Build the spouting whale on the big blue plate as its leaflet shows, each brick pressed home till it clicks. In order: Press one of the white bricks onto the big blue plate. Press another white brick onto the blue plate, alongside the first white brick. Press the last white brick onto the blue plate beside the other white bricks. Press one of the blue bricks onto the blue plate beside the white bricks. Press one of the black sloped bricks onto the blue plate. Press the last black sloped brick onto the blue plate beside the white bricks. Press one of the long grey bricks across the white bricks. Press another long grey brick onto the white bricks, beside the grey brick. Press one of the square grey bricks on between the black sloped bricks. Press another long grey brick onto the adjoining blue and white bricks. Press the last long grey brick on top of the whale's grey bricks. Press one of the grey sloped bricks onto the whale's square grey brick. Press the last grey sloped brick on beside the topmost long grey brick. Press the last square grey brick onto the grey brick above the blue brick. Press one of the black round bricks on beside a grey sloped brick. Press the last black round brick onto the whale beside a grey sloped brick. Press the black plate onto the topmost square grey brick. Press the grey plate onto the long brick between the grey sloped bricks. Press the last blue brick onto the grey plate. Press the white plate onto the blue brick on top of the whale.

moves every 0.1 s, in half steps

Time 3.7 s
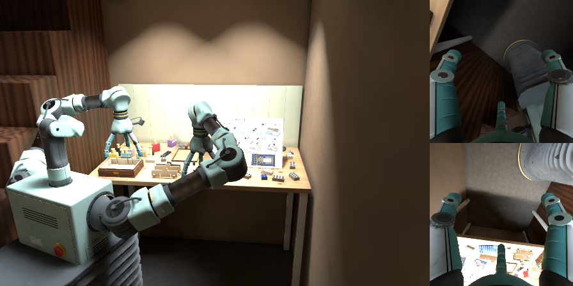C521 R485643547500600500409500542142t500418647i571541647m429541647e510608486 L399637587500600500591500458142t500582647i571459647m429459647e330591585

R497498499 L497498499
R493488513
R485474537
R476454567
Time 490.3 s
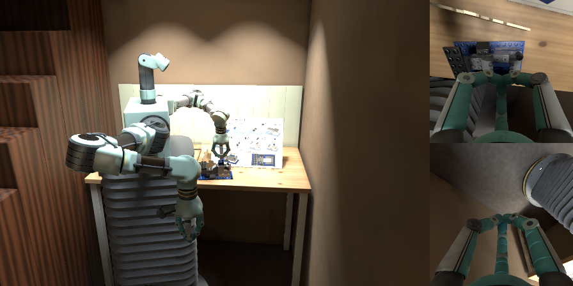C521 R478665470500600500499500600000t500494646i507506646m494506647e412587455 L505681670500600500585500553000t500507632i505498632m495497632e468610728

L451494553500502500500t500515501i509492499m490493499
L422494584500510500500t500525502i523484502m477485502
L399494609500518500500t500522504i524484504m476485504
L384494623500526500500t500514501i517490503m484490503
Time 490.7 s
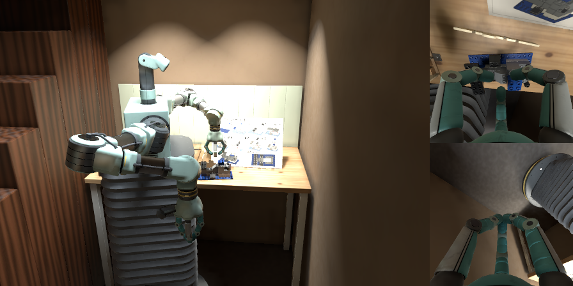C521 R478665470500600500499500600000t500494646i507506646m494506647e411587455 L495680680500600500587500550039t500529634i523486633m477486633e452608735

L378492629500530500500t500506500m493496501
L378492629500536500500i502499500m498499500
L378492629500538500500
L378492629500542500500t500499500i500501500
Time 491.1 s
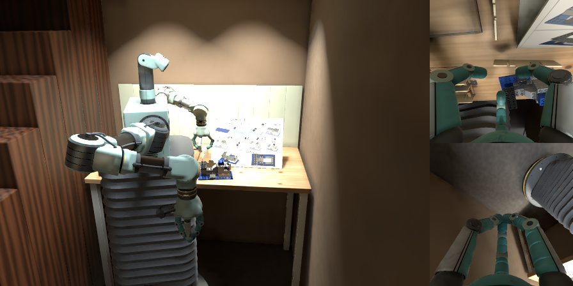C521 R478665470501600500499500600000t500494646i507506646m494506647e412587455 L476679702501600500594500533053t500534634i529482634m471482634e418606739

L378492629501544502500m500501500e310494459
L378492629501546502500i499501500e326492451
L377492627501548502500i499501500m501501500e350488445
L377492627500548500500
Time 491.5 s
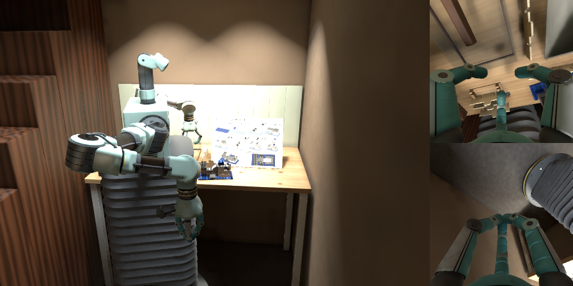C521 R478665470501600500499500600000t500494646i507506646m494506647e412587455 L456678723500600499600500509051t500533634i529483634m471483634e388605732

L378492629502548499500
L378492629502546499500e414468448
L379492631502544499500e434470455
L378494629503542501500e449478463
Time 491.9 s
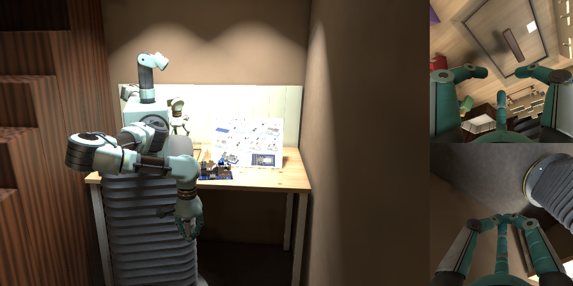C521 R478665470501600500499500600000t500494646i507506646m494506647e412586455 L436677744500600499599499483050t500533634i529483634m471483634e372600723

L376498630503540501500e466480473
L376506625503536501500e480486483
L375516624500532500500e492498493
L374532617500522500500e505512504
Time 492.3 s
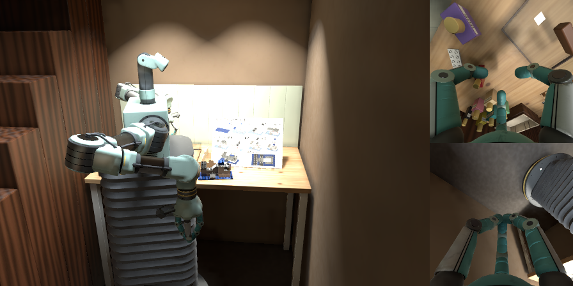C521 R478665470501600500499500600000t500494646i507506646m494506647e412587455 L416678764500600499593499464050t500533634i529483634m471483634e368598719

L376546612500516500500e513530511
L386558597503508501500
L400562581
L422556558
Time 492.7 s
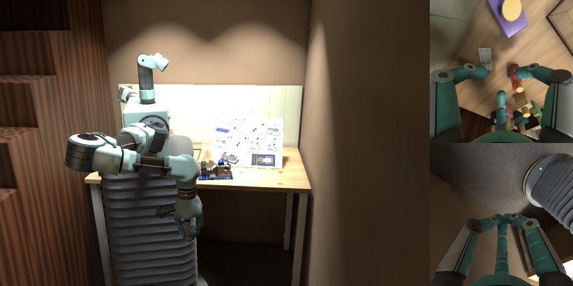C521 R478665470501600500499500600000t500494646i507506646m494506647e412587455 L399685780501600499591499458050t500533634i529483634m471483634e370603722

L444546540
L466528522
L481514512
hold
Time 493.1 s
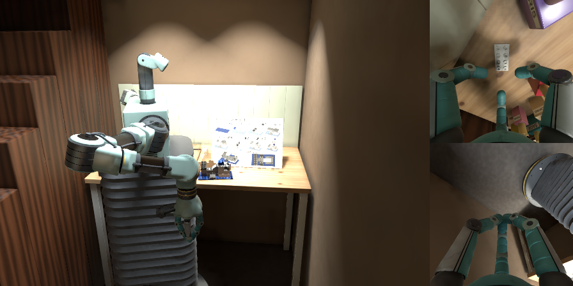C521 R478665470501600500499500600000t500494646i507506646m494506647e412587455 L390693787500600500590499457050t500533634i529483634m471483634e373608724

hold
L499498498
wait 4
L503498496
hold
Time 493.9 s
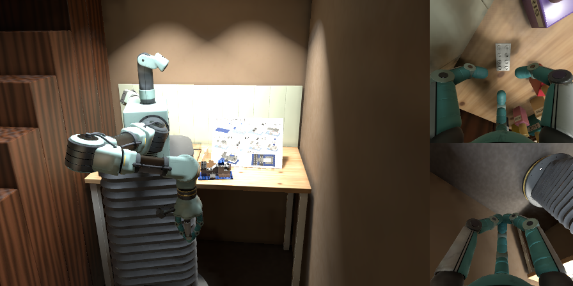C521 R478665470501600500499500600000t500494646i507506646m494506647e412587455 L390694787500600500590500457050t500533634i529483634m471484634e373608724

hold
hold
hold
L501508497
L502522495
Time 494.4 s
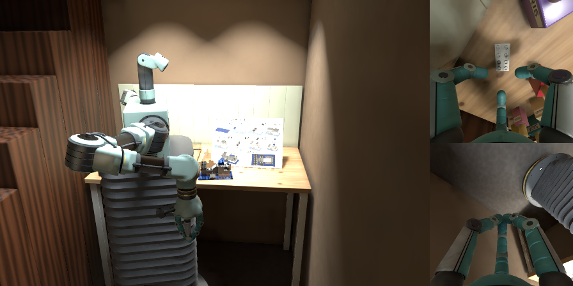C521 R478665470501600500499500600000t500494646i507506646m494506647e412587455 L390694786500600500590500457050t500533634i529483634m471484634e373608724

L503538494
L503548494
L504550495
L503548496
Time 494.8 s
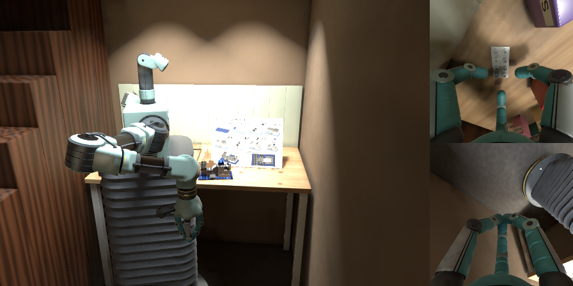C521 R478665470501600500499500600000t500494646i507506646m494506647e412587455 L390702785500600500590500457050t500533634i529483634m471484634e374612724

L502538499e510532502
L499526498
L499514498
L497508499
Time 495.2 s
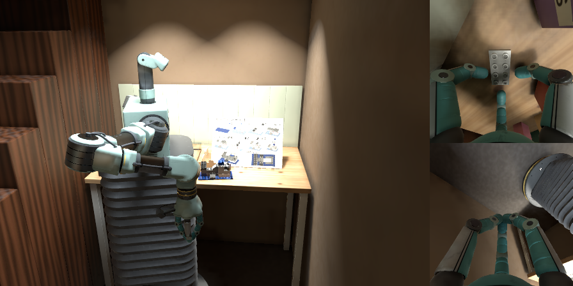C521 R478665470501600500499500600000t500494646i507506646m494506647e412586455 L390707785500600500590500457050t500533634i529483634m471484634e376616724

L499502498
hold
hold
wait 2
Lt500492499i493504499m507504499
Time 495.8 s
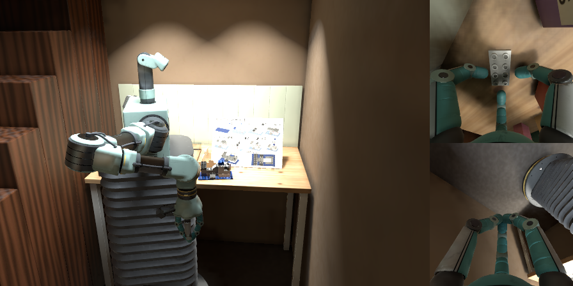C521 R478665470501600500499500600000t500494646i507506646m494506647e412586455 L390707785500600500590500457050t500533634i528483634m472484634e376617724

Lt500488499i490506499m510506499
hold
Lt500494499m505503499
Lt500496498i497503497m501501498
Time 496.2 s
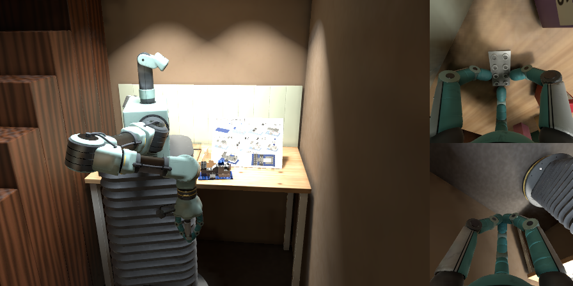C521 R478665470501600500499500600000t500494646i507506646m494506647e412586455 L390707785500600500590500457032t500524634i522486634m481489633e376617724

Lt500495497i495505496m502501497
Lm502501498
Li496505497
L500496500
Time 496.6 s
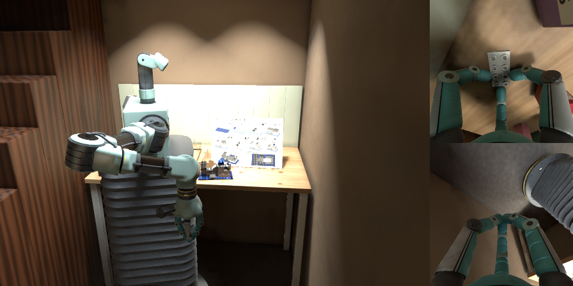C521 R478665470501600500499500600000t500494646i507506646m494506647e412586455 L390707785500600500590500457030t500524633i522485633m483490630e376617724

L500490500
L500484500
L502476499
L501470497
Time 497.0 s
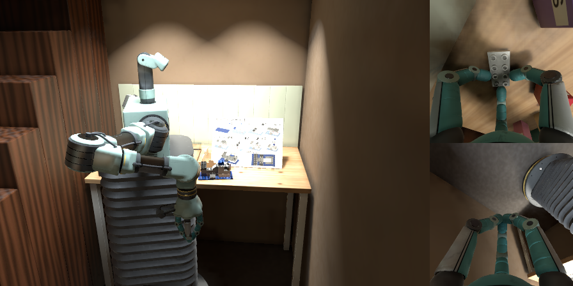C521 R478665470501600500499500600000t500494646i507506646m494506647e412586455 L390705786500600500590500457030t500524633i522485633m483490630e375616724

L501466497
L499472498
L500482500
L500490500
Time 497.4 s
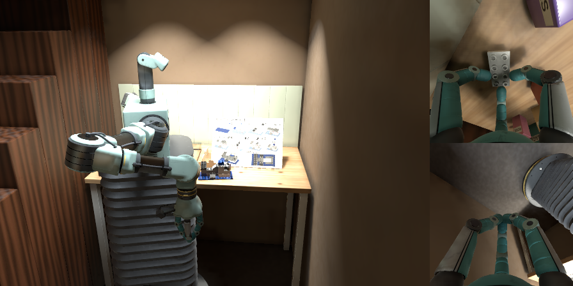C521 R478665470501600500499500600000t500494646i507506646m494506647e412586455 L390701785500600500590500457030t500524633i522485633m483490630e374612724

hold
hold
hold
L501466497500498500500
L506432495500494500500
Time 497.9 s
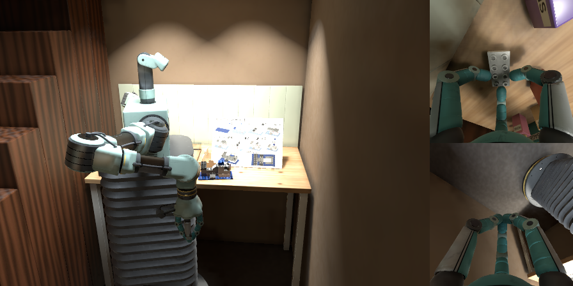C521 R478665470501600500499500600000t500494646i507506646m494506647e412586455 L390699785500600500591500458030t500524633i522485633m483490630e374612724

L525396483500482500500i496507497e473438487
Re503498501 L550380470500470500500e472430481
L582386450500458500500e477434482
L608404435500448500500e487444489
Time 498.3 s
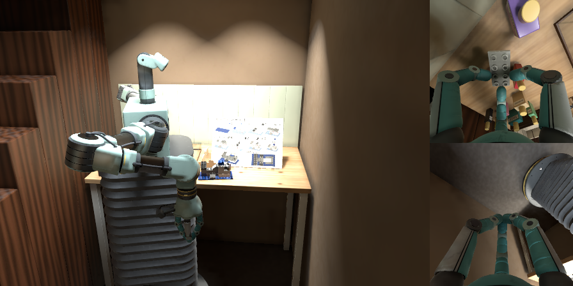C521 R478665470501600500499500600000t500494646i507506646m494506647e412586455 L399681780500600500596500474030t500524633i522485633m483490630e370601721

L629434422500440500500e498466496
L639458416500434500500e510484506
L643480415500430500500e523508518
L646490413498424501500
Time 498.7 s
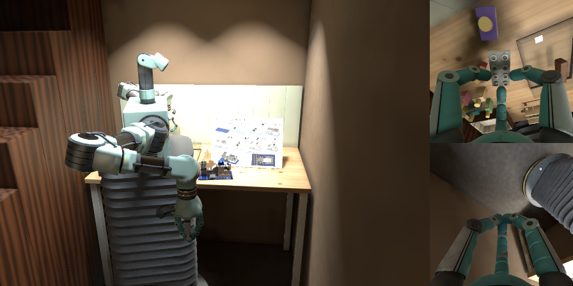C521 R478665470501600500499500600000t500494646i507506646m494506647e412586455 L421674767500600500600500510030t500524633i522485633m483490630e370597722

L645494411499420498500
L644496409499416498500
L640498405499414498500e566530540
L637498399499414498500e577534544
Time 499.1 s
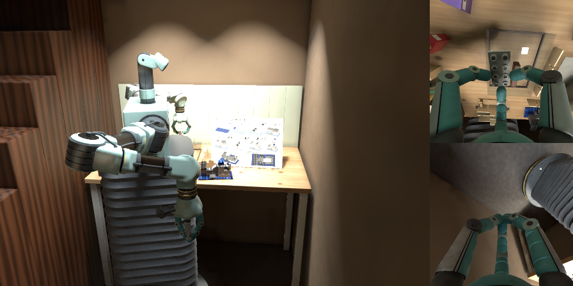C521 R478665470501600500499500600000t500494646i507506646m494506647e412586455 L445674752500600500585500553030t500524633i522485633m483490630e379601727

L632496393499412498500
L626496387500412500500
L621496381500410500500
L615496375500410500500
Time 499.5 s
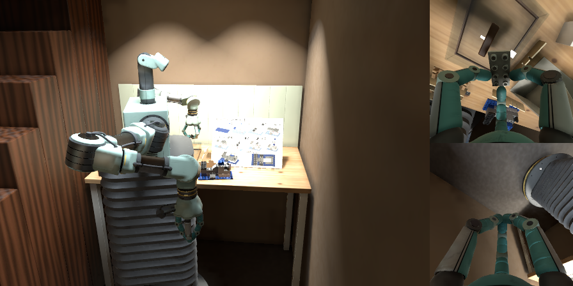C521 R478665470501600500499500600000t500494646i507506646m494506647e412586455 L466674734500600501550500587030t500524633i522485633m483490630e394605734

L608496370497412499500
L602496366499414498500
L595494363499418498500
L591494358499420498500
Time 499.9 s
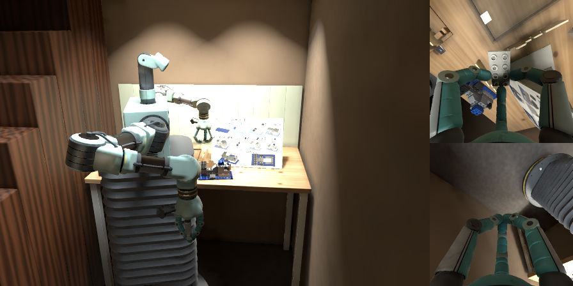C521 R478665470500600500499500600000t500494646i507506646m494506647e412586455 L483674712500600501505499600030t500524633i522485633m483490630e416605739

L590494356497424499500e664496498
L589496355497428499500e674496484
L587496356498434501500
L586496358500440500500
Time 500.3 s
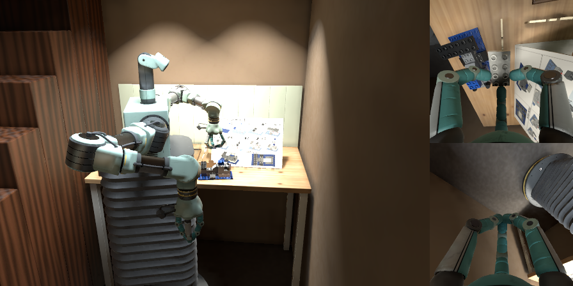C521 R478665470500600500499500600000t500494646i507506646m494506647e412586455 L498673689500600500467500594030t500524633i522485633m483490630e443605737

L578496369499450498500
L569500385499460498500
L548512419499474498500
L526524450
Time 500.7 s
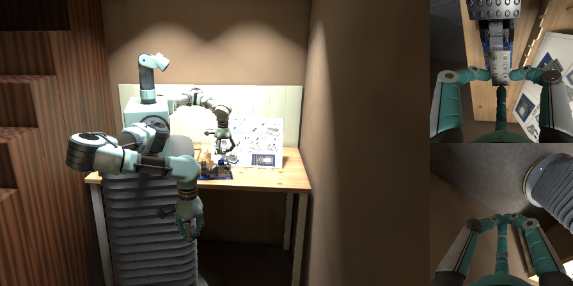C521 R478665470500600500499500600000t500494646i507506646m494506647e412586455 L509674671500600501447499585030t500524633i522485633m483490630e467607729

L511524478
L503518492499498498500
hold
hold
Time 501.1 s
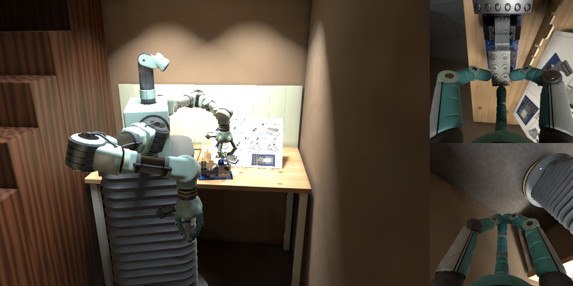C521 R478665470501600500499500600000t500494646i507506646m494506647e412586455 L510677669500600500446500584030t500524633i522485633m483490630e470610727

hold
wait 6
L496498505
hold
hold
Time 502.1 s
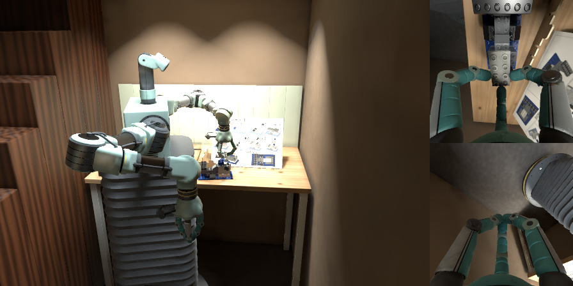C521 R478665470500600500499500600000t500494646i507506646m494506647e412586455 L510677670500600500446500584030t500524633i522485633m483490630e470610727

hold
hold
L497504504500504500500
L497508508500508500500
L497516508500508500500
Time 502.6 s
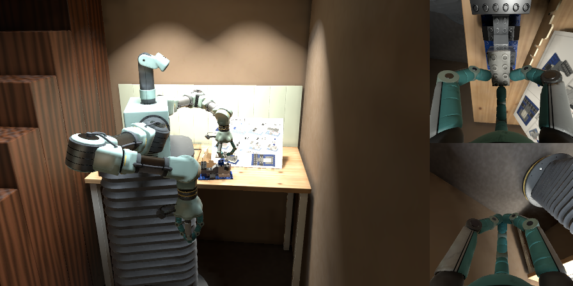C521 R478665470500600500499500600000t500494646i507506646m494506647e412586455 L509678670500600500447500585030t500524633i522485633m483490630e469610727

L497520506
L496522502
L498520501
L500516500
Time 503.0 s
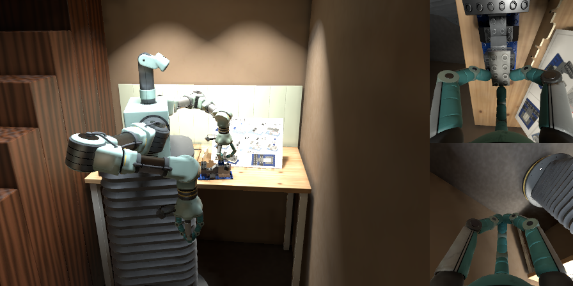C521 R478665470500600500499500600000t500494646i507506646m494506647e412586455 L509682671500600500449500586030t500524633i522485633m483490630e469612727

L498512501
L498510501
L498508501
hold
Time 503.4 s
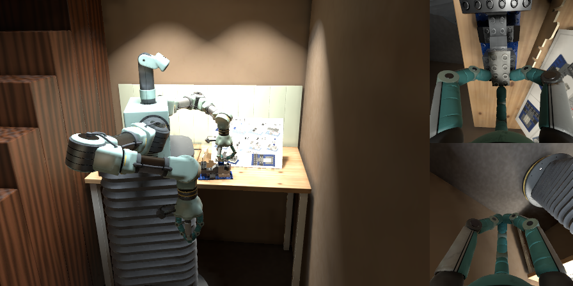C521 R478665470500600500499500600000t500494646i507506646m494506647e412586455 L509684671500600500449500586030t500524633i522485633m483490630e469613727

L501502502
L499502503
L497502504
L495502503
L494502501
L493500499
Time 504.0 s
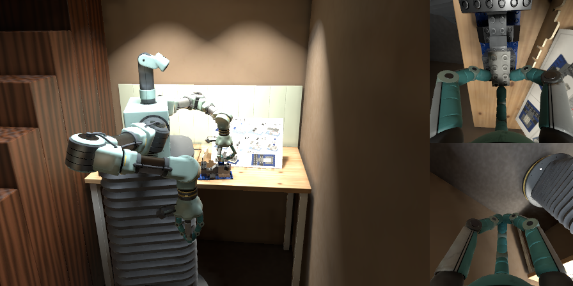C521 R478665470500600500499500600000t500494646i507506646m494506647e412586455 L509684671500600500449500586030t500524633i522485633m483490630e469613727

L496500497
L499500498
L502500499
hold
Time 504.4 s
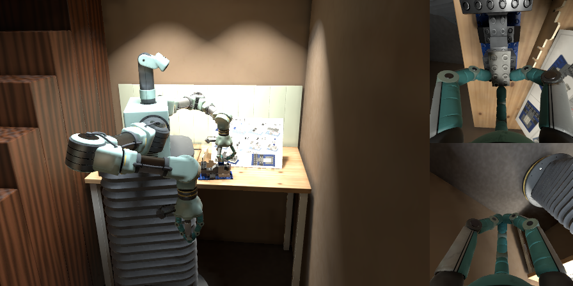C521 R478665470501600500499500600000t500494646i507506646m494506647e412586455 L509684670500600500449500586030t500524633i522486633m483490630e469613727

L499500503
hold
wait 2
L496496502
L496492502
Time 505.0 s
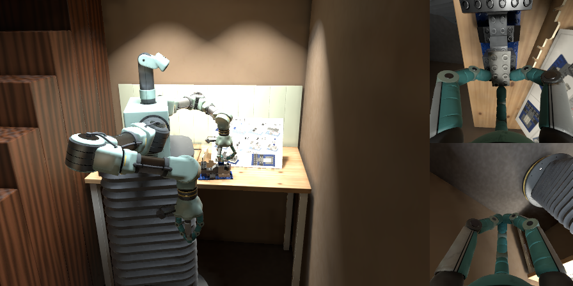C521 R478665470500600500499500600000t500494646i507506646m494506647e412586455 L509684671500600500449500586030t500524633i522486633m483490630e469613727

L498494501
L499496498
L501502497
L499504498500498500500
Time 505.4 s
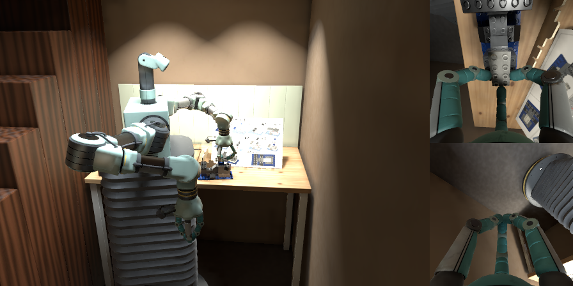C521 R478665470500600500499500600000t500494646i507506646m494506647e412586455 L510684670500600500449500586030t500524633i522486633m483490630e469613727

L498504501
L497502504
L495500503
L494500501
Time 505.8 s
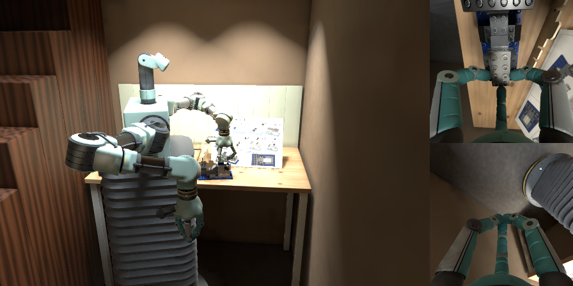C521 R478665470500600500499500600000t500494646i507506646m494506647e412586455 L510684670500600500448500586030t500524633i522485633m483490630e469614727

L495500498e504496498
L498500496e507494496
L503500496
L504500500
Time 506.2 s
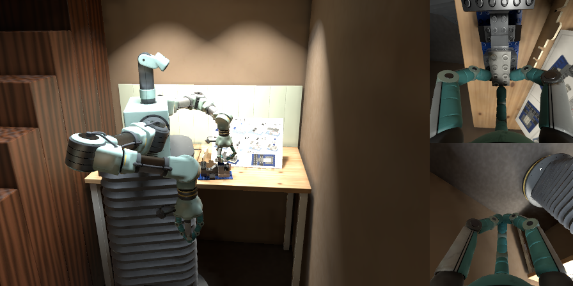C521 R478665470501600500499500600000t500494646i507506646m494506647e412586455 L509684670500600500448500586030t500524633i522486633m483490630e470613727

L504500503
L502500508
L497500508
L493500508
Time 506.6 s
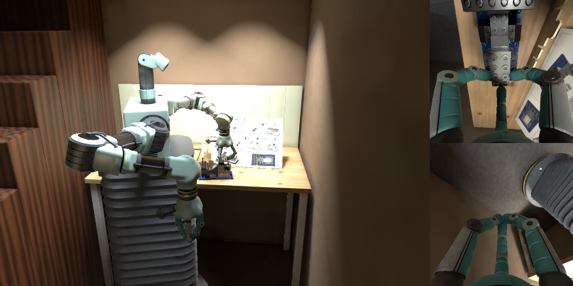C521 R478665470500600500499500600000t500494646i507506646m494506647e412586455 L510684670500600500449500586030t500524633i522485633m483490630e470613727

L490500503
L490500498
L495500494
L499500494
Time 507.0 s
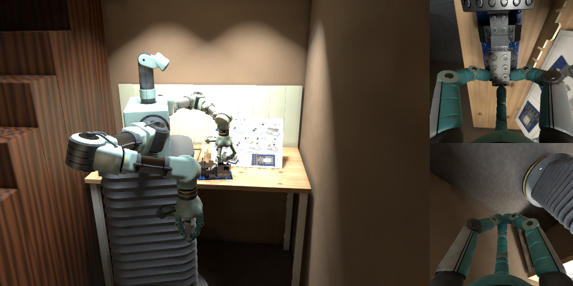C521 R478665470500600500499500600000t500494646i507506646m494506647e412586455 L509684670500600500448500586030t500524633i522486633m483490630e469613727

L501500497
L501500502
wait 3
L499498503t500496498i497505498
L499496503t500499499i499502499
Lt500501500i501500500m499500500
Rm505496497 L499494503t500502500i502499500m498499500
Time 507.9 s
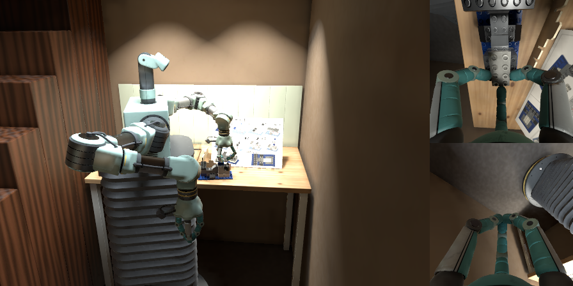C521 R478665470500600500499500600000t500494646i507506646m494506647e412586455 L510684670500600500448500586031t500524633i523486633m483490630e470613727

L498490501t500504500i503498500m497498500
L498486501t500505500i504497500m496497500
L498482501i502499500m495497501
L498480501i500501500m495497502
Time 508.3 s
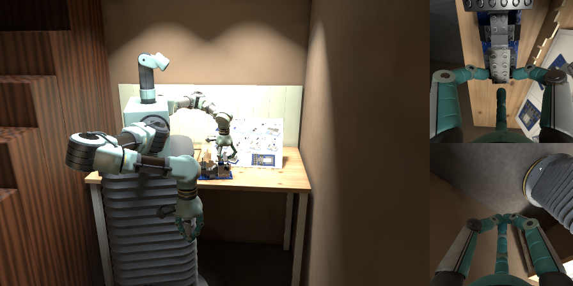C521 R478665470500600500499500600000t500494646i507506646m494506647e412586455 L510683670500600500448500586040t500529633i526483633m479488631e470612727

L498484501
Li499501499
Lm499499501
hold
Lm499500500
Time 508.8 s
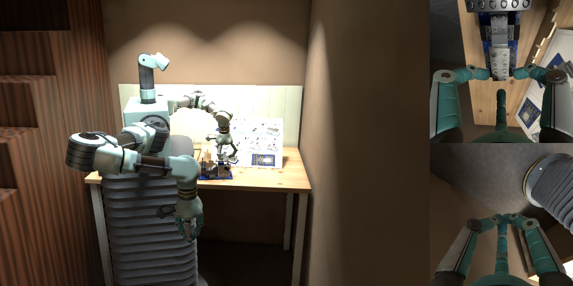C521 R478665470500600500499500600000t500494646i507506646m494506647e412586455 L510681670500600500448500586042t500530633i525485632m475486633e470611727

Lm499500500
L496498500t500494500i496503500m504503500
L493498499
L491498500t500495500i496503500m504502500
L489498501t500497500i496503500m505502500
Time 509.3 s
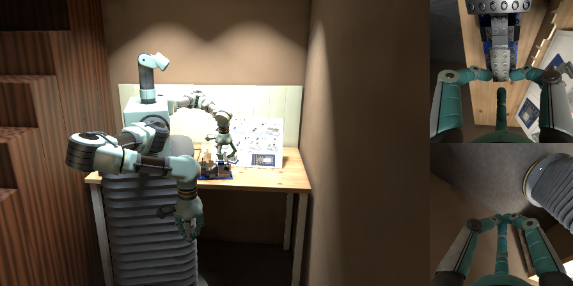C521 R478665470500600500499500600000t500494646i507506646m494506647e412586455 L509681670500600500449500586032t500524633i521488632m479488633e469611727

L489498501t500497500i496503500m505502500
L488498499t500497500i496502500m504503500
L488498499t500496500i496502500m504503500
L488498499t500496500i496502500m504503500
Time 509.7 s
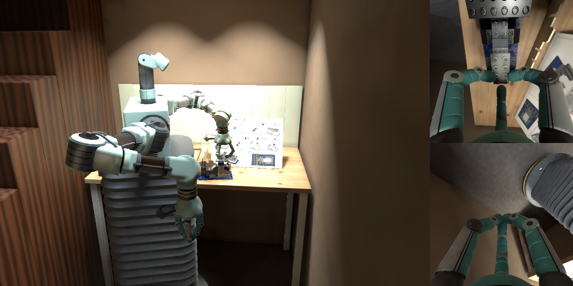C521 R478665470500600500499500600000t500494646i507506646m494506647e412586455 L508681670500600500448500586021t500520633i516491632m484491633e469611727

Rm504497497 L489500501t500496500i496502500m505502500
L491500500498500501500t500496500i496502500m505502500
Rm504497498 L491500500t500496500i496502500m505503500
L490498498t500495500i496503500m505503500
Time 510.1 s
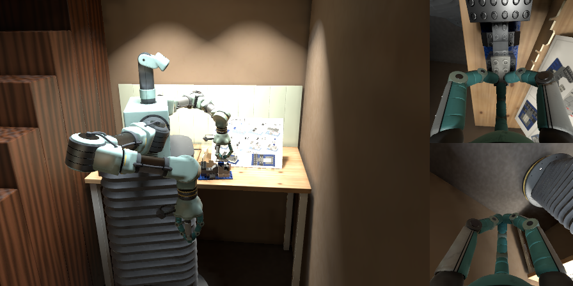C521 R478665470500600500499500600000t500494646i507506646m494506647e412586455 L506681670500600500448500586010t500515633i512493633m490494633e468611728

L488498499t500495499i496503500m505503499
L488498499t500495500i496503500m505503500
L491502500t500495500i495502500m504503500
L493510499t500495500i495502500m503502500
